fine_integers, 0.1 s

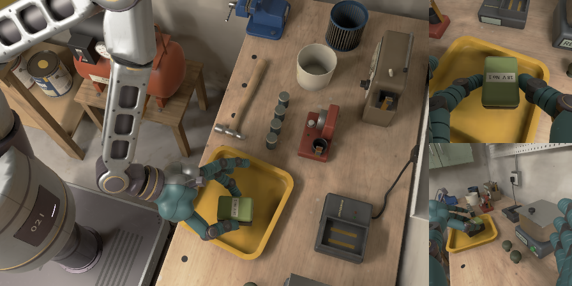R 699 -173 1150, 44 90 -7, 89 -44 -14, 202, tips 0 -119 232, 37 116 235, 0 116 235, -37 116 235. L 671 181 975, 75 17 -64, 23 -97 1, 60, tips 0 46 232, 37 -124 232, 0 -42 234, -37 -124 232. Camera 823 -125 2113, -20 38 -90, 95 31 -8
69875,-17287,114981,-16319,-8725,-13963,20170,0,-11902,23208,3685,11633,23473,0,11633,23473,-3685,11633,23473,67076,18086,97469,-27496,-3202,-12802,5951,0,4564,23172,3685,-12360,23214,0,-4218,23430,-3685,-12358,23215

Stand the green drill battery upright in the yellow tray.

69895,-17268,114972,-16329,-8737,-13960,20170,0,-11900,23209,3685,11633,23474,0,11633,23473,-3685,11633,23473,67038,18170,96915,-27491,-3201,-12809,4495,0,2651,22682,3685,-12365,23208,0,-1374,22606,-3685,-12366,23208
